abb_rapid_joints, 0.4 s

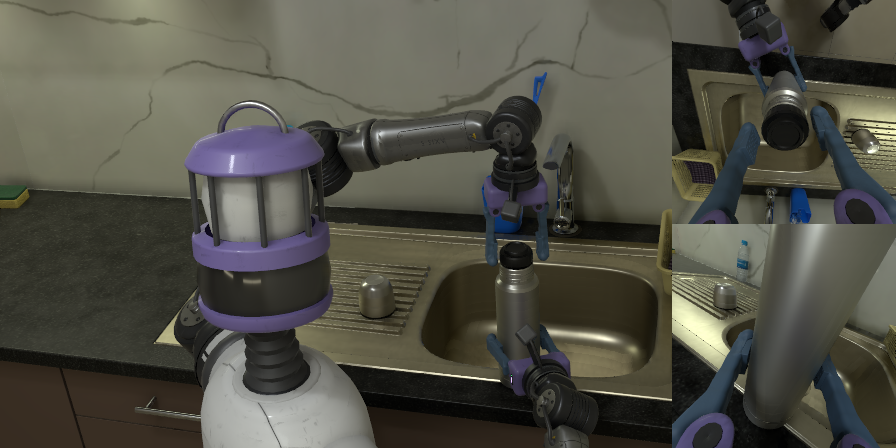R joints 39 -1 -50 84 -111 30 -37, 517 206 936, 29 95 -9, 96 -29 0, 65. L joints 117 34 -96 84 -69 102 -64, 517 202 1105, 0 0 -100, -91 42 0, 61. Torso joints 179. Camera -244 -883 1900, 35 81 -48, 89 -45 -11
T_ROB_R: MoveAbsJ [39.0,-1.2,-50.4,83.7,-111.0,30.4,-36.7], vmax, fine, tool0;
T_ROB_R: g_MoveTo 64.8;
T_ROB_L: MoveAbsJ [116.7,34.5,-95.6,83.8,-69.0,101.8,-64.3], vmax, fine, tool0;
T_ROB_L: g_MoveTo 61.0;
Set_torso [179.0];

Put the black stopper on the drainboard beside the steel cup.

T_ROB_R: MoveAbsJ [39.0,-1.2,-50.4,83.8,-111.1,30.4,-36.6], vmax, fine, tool0;
T_ROB_R: g_MoveTo 55.4;
T_ROB_L: MoveAbsJ [116.7,34.6,-95.5,84.1,-69.0,101.9,-65.2], vmax, fine, tool0;
T_ROB_L: g_MoveTo 38.1;
